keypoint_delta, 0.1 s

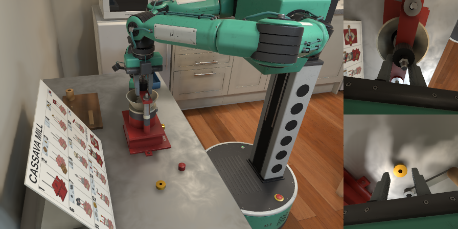R -113 616 1022, -1 100 1, 9 -1 100, 43. L -71 446 815, 0 100 0, 96 0 29, 30. Camera 655, 3 55 84, 100 -5 0

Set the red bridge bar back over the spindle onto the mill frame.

R500503500 L500499500472500492529499509
